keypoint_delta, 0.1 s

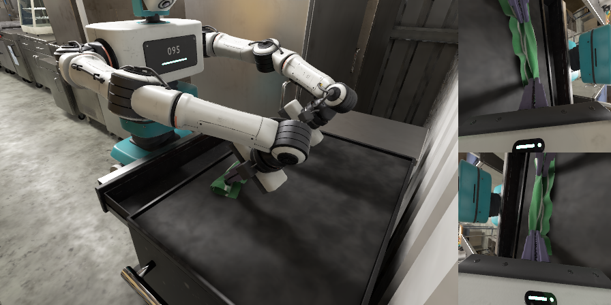R 5 399 522, -39 72 57, 58 67 -46, 2. L 104 398 654, -63 73 27, -58 -67 46, 3. Base. Camera 1382, 0 53 85, 100 0 0

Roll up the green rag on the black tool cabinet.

R500498500501503499507508494 L500498500506509495501502499
